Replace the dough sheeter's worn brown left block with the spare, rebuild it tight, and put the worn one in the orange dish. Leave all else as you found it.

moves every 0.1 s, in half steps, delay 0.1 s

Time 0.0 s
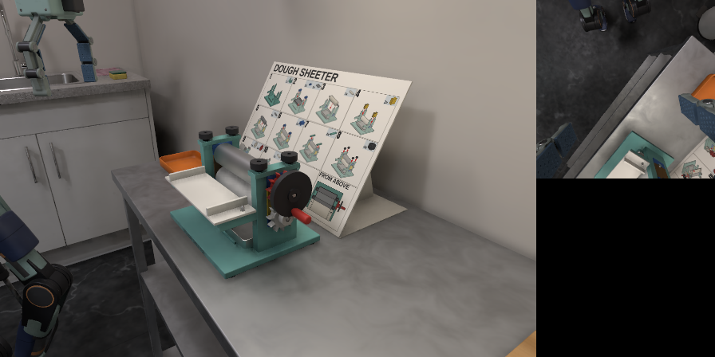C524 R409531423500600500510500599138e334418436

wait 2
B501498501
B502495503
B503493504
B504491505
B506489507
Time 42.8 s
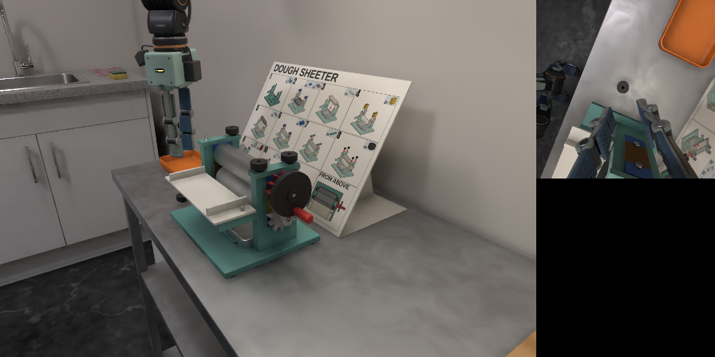C524 R458560432500600500539500592037e435437366

R557434491500604500500
R570444490498606501500
R574464488498600501500
R576480489498596501500
R563498490499574498500
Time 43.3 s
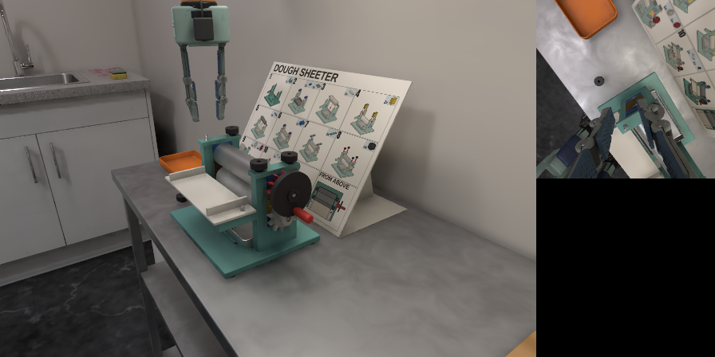C524 R476542429499600500600501508037e434434363

R540514494499540498500
R519518496499518498500
R508510498
hold
hold
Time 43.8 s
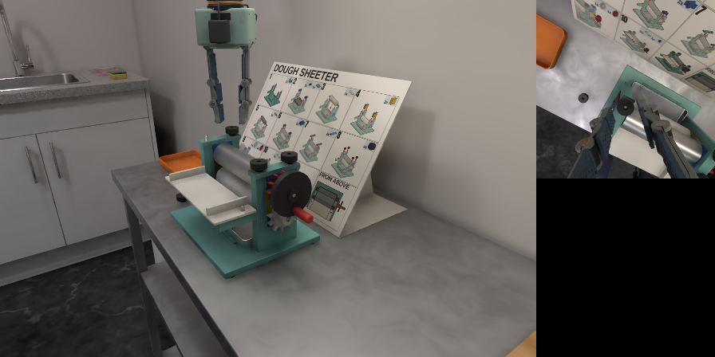C524 R484545427500600500598500479037e435436365

hold
R501512502500502500500
R501522502
R500526500500502500500
R497522499500504500500
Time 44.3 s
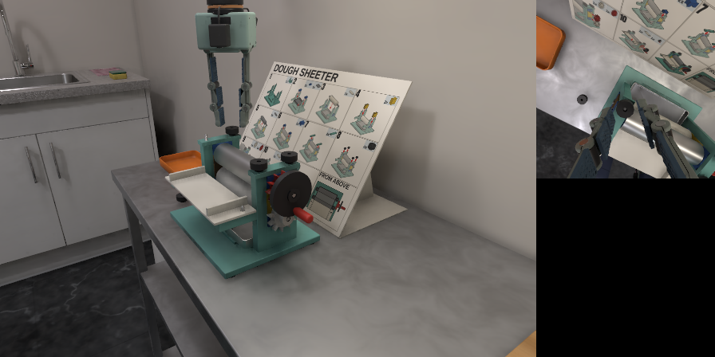C524 R484547428500600500598500478037e436437366

R498514501
hold
hold
hold
R500500500500498500464
R500500500500494500500
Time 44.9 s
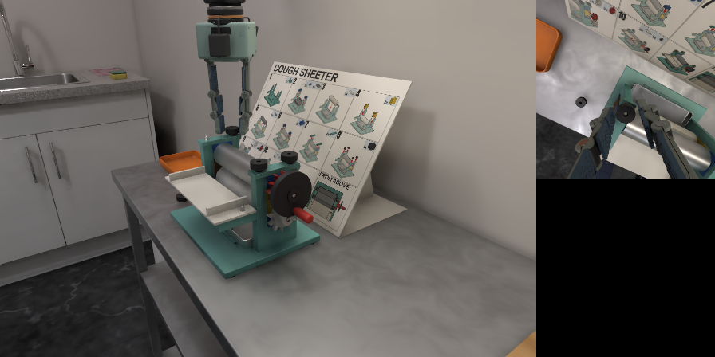C524 R484550428500600500597500476037e436438367

R500500500500476500500
R500498500500452500500
R500498500500424500500
R500498500500402500500
R500498500501390502500
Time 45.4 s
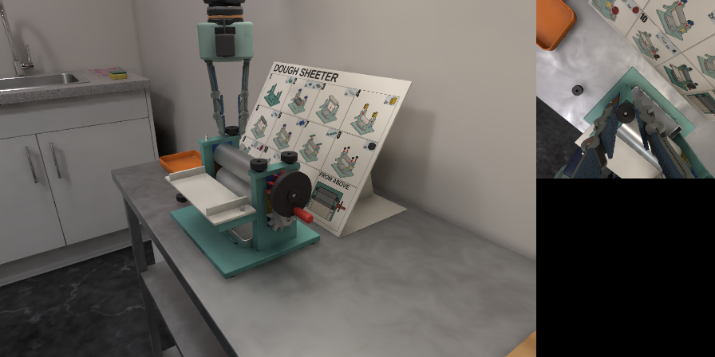C524 R484550428500600500598500522026e439437365

R500498500501392502500
R500498500500390500500
R500498500500390500500
R500498500500390500500
R500498500500388500500e533500481
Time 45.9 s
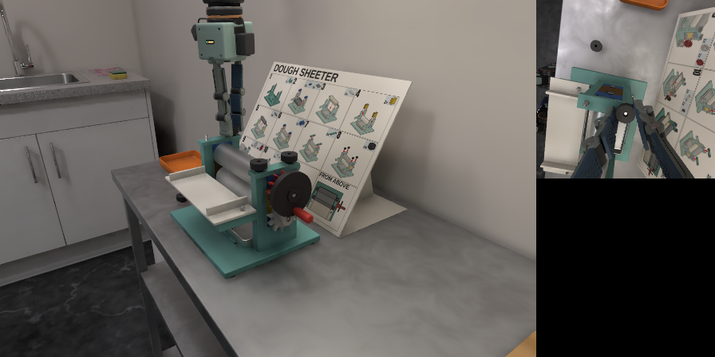C524 R484550428501600500530500595026e446437361

R500498500500390500500
R501498502500392500500
R501498502500392500500
R501498502500388500500
R501498502500390500500
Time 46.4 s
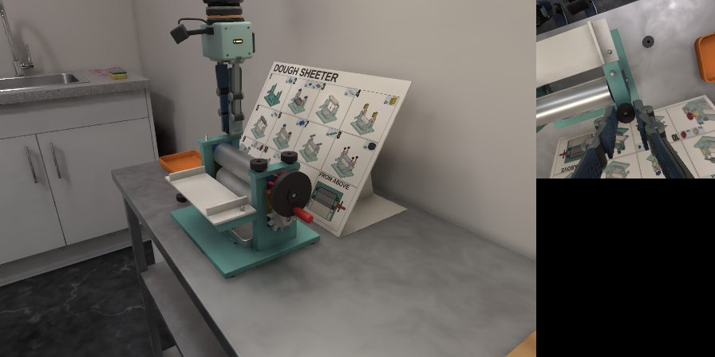C524 R484550427501600500441500581026e452437357

R501498502500392500500
R501498502500392500500
R501498502500390500500
R499498503500390500500
R499498503502392499500
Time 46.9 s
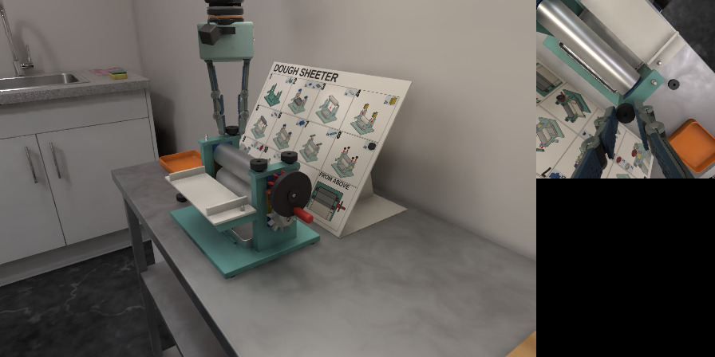C524 R484550427500600500402500479026e461439353

R499498503502388499500
R499498503502390499500
R499496503502390499500
R499496503502390499500
R499496503502390499500e534518483
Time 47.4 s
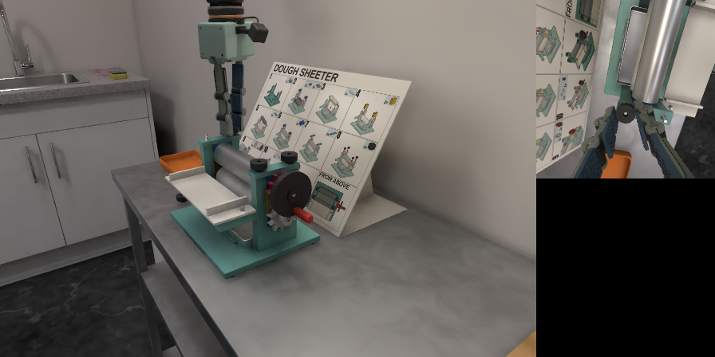C524 R484550427500600500469500405026e469443350

R499496503502398499500
R499496503503438501500
R498496501503478501500
hold
hold
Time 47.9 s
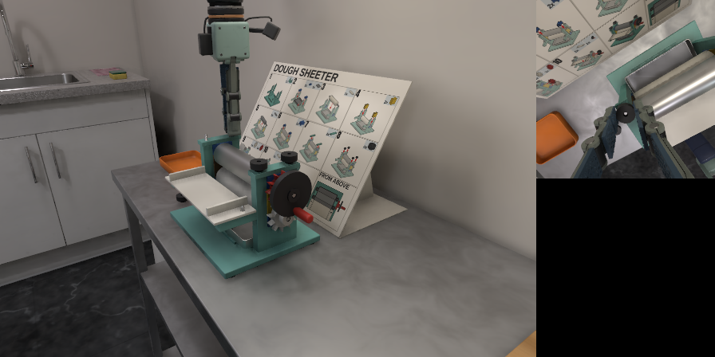C524 R484550427500600500528500404026e473446348

R498496501502500499510
R498496501502504499500
R500498500501524502500
R502504499501548502500
R500502500500576500500
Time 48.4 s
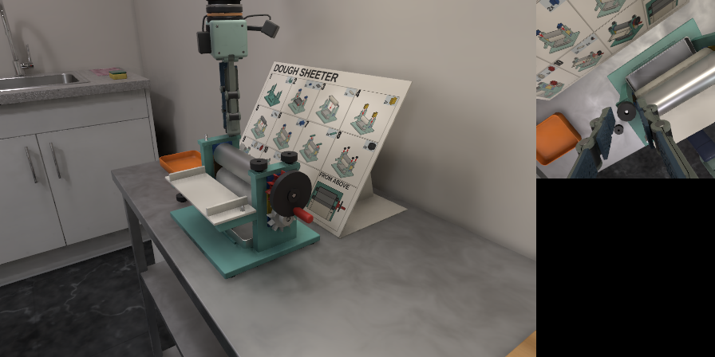C524 R484550428500600500516500401036e472445348

R499500498500598500500
R500500500500608500500
R500502500500610500500
R500500500500608500500
R499500498501606502500
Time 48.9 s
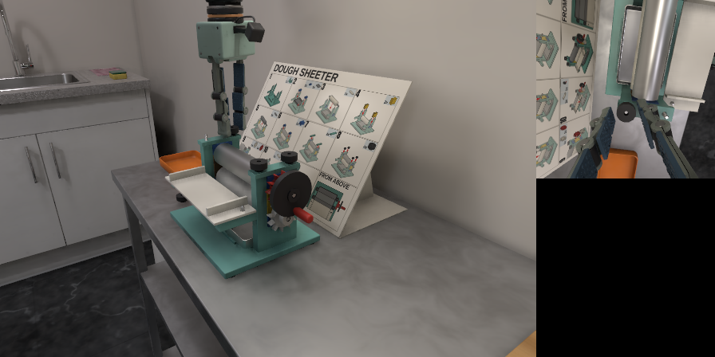C524 R484550428501600501436501424036e465441351

R500500500501610502500
R500500500498608501500
R500498500498612501500
R500500500500608500500
R500500500500610500500
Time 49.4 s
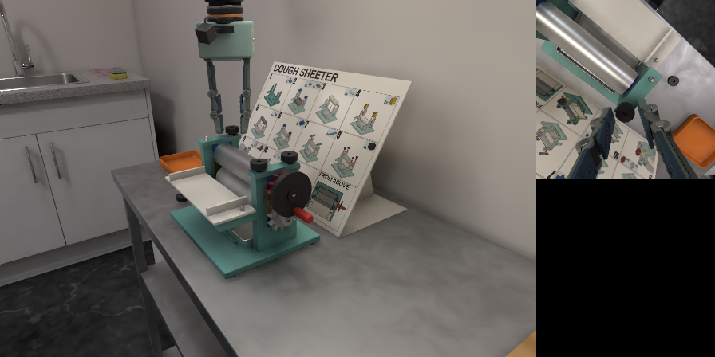C524 R484550428500600500401500516036e457438355

R500500500500610500500
R500500500500608500500e481496511
R500500500500610500500
R500500500500608500500
R500500500500610500500
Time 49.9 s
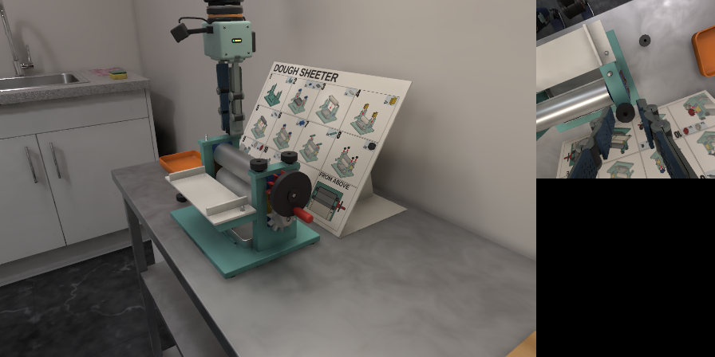C524 R484550427500600500465500594036e450437359

R500500500500610500500
R500500500500608500500
R500500500500608500500
R500500500500606500500
R500502500500608500500
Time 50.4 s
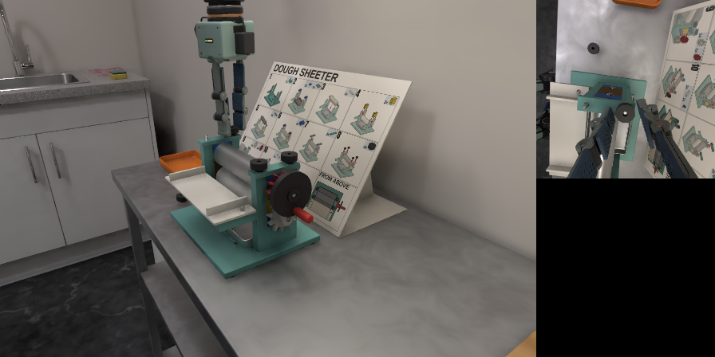C524 R484550428500600500564500577036e443437363

R499502498500610500500
R499500498500612500500
R500500500500602500500
R500500500500562500500
R500500500500522500500
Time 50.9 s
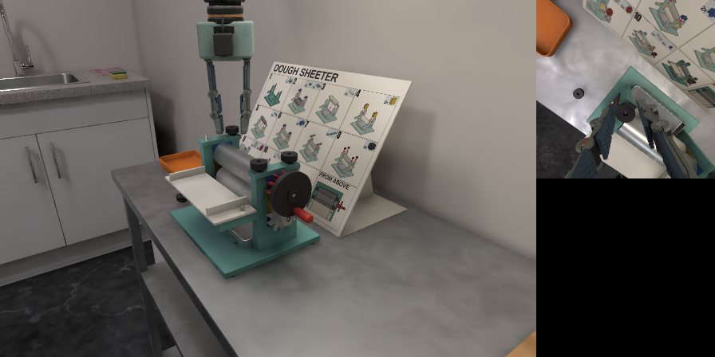C524 R484550428500600500598500480036e436437367

hold
hold
R500500500500498500464
R500500500500494500500
R500500500500476500500
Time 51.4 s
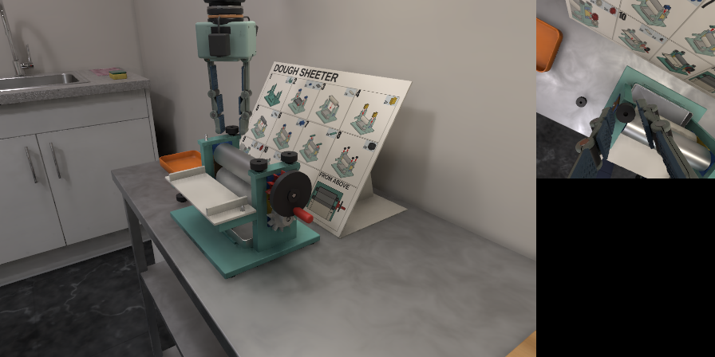C524 R484550428500600500597500477036e436437367

R500500500500452500500
R500498500500424500500
R500498500500400500500
R500498500500392500500
R500498500500390500500
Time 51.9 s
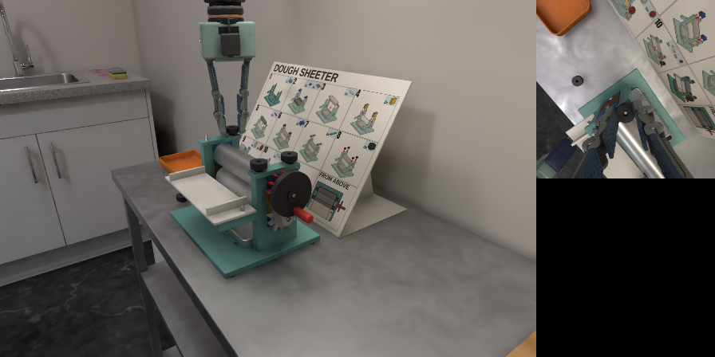C524 R484550427500600500591500542024e441437364

R500498500500390500500
R500498500500392500500
R500498500500392500500e531500482
R500498500500388500500
R500498500500392500500
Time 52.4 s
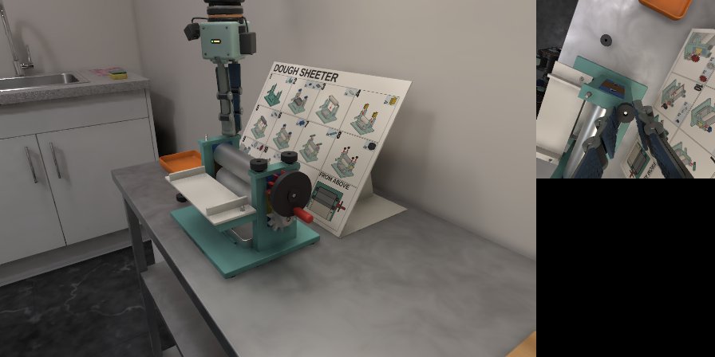C524 R484550427500600500519500598024e447437361

R500498500500392500500
R500498500500390500500
R500498500501392502500
R500498500501392502500
R500498500500392500500
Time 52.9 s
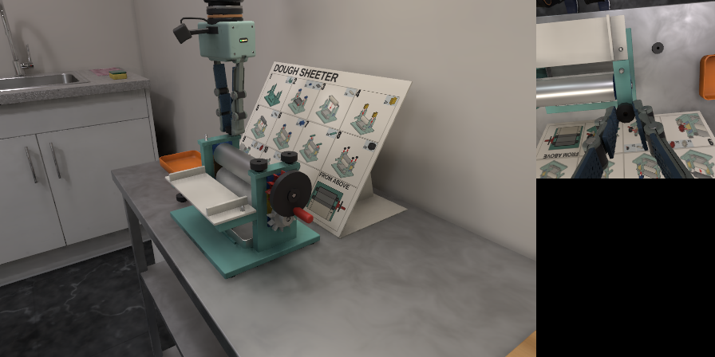C524 R484550427501600500418501558024e455438356

R500498500500392500500
R500498500500392500500
R500498500500392500500
R500498500500392500500
R500498500500390500500
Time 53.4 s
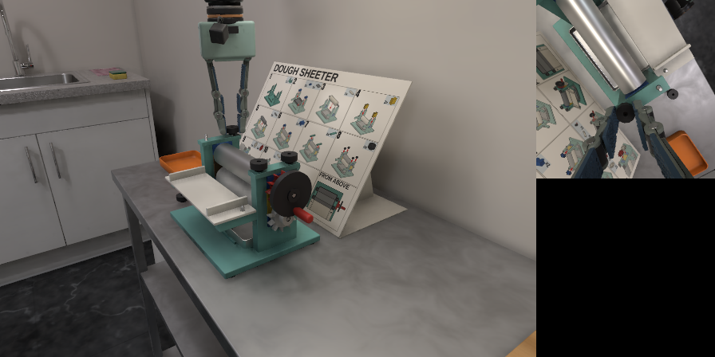C524 R484550427500600500409500459024e462440353

R500498500500390500500
R500498500502390499500
R500498500502392499500e536518482
R501496502500388500500
R501496502501398502500
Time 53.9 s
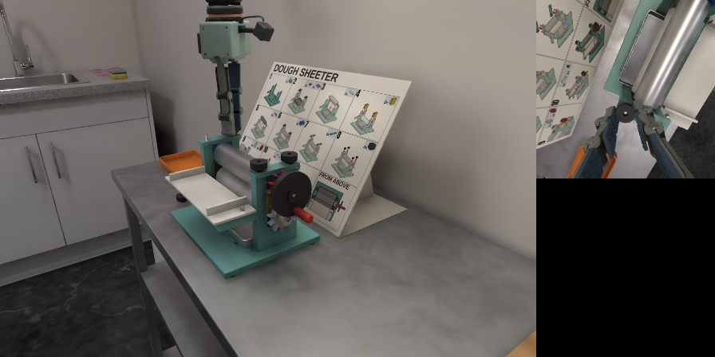C524 R484550427500600500480500402024e469443349

R501496502501438502500
hold
hold
hold
R501496502502502499512
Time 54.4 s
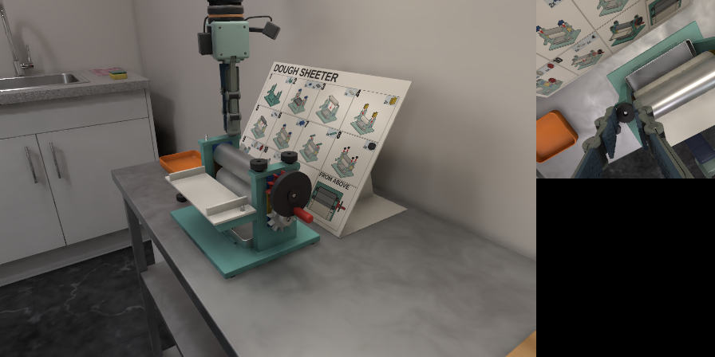C524 R484550427500600500529500404024e473446347

R501496502502506499500
R501496502500526500500
R499502498500548500500
R499502498500576500500
R499502498501598502500
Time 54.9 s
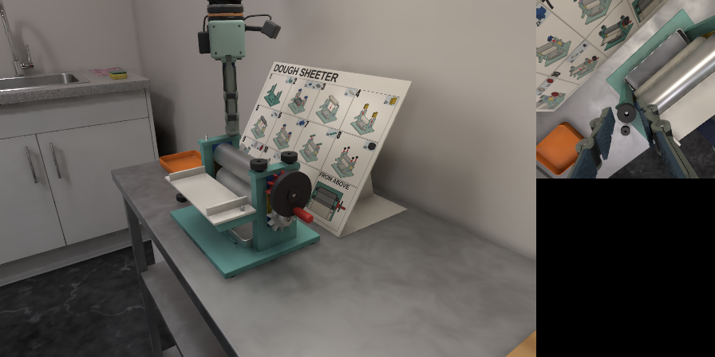C524 R484550427500600500493500400036e470444349

R498500501501608502500
R498500501498608501500
R500500500498610501500
R500500500500612500500
R500500500500612500500
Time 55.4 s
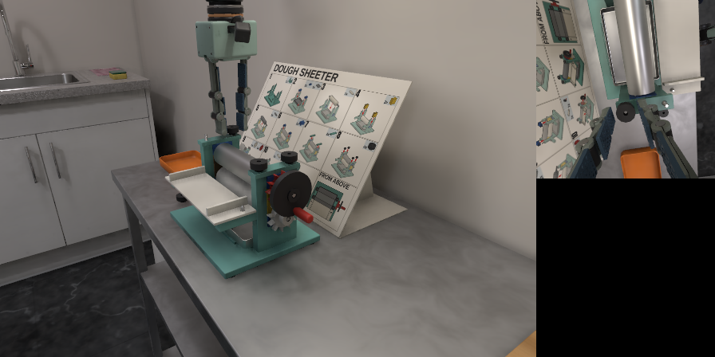C524 R484550428500600500416500446036e463440352

R500500500500610500500
R500500500500610500500
R500500500500610500500
R500500500500610500500
R500500500500610500500
